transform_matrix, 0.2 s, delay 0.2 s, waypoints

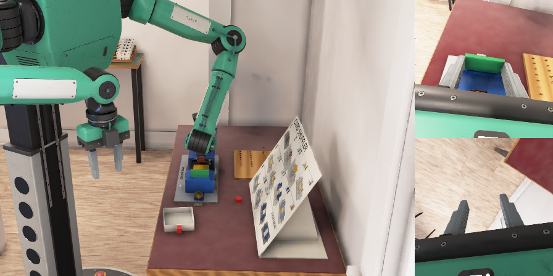R 416 -294 331, 1 1 -100, 41 91 1, 50. L 301 395 91, -38 81 -44, 90 43 0, 58. Base. Camera 1129 -1153 902, -42 81 -41, 89 46 0
right matrix: -0.912 0.411 0.005 0.416 0.411 0.912 0.009 -0.294 -0.001 0.010 -1.000 0.331; gripper: 0.050
left matrix: -0.185 0.905 -0.383 0.301 0.404 0.426 0.810 0.395 0.896 -0.005 -0.444 0.091; gripper: 0.058
base: 0.000 0.000 0.000

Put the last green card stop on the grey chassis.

right matrix: -0.913 0.407 0.007 0.416 0.408 0.913 0.010 -0.294 -0.002 0.012 -1.000 0.331
left matrix: -0.186 0.905 -0.383 0.302 0.403 0.425 0.810 0.396 0.896 -0.004 -0.444 0.085; gripper: 0.049
